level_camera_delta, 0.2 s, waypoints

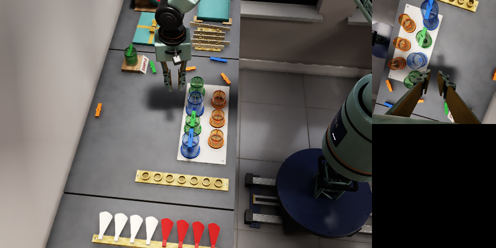R -38 1031 858, 1 100 -1, -100 1 -5, 24. Base. Camera 1979, 0 84 55, 100 0 0

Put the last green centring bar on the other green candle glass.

R472515549501492501500 B500500500
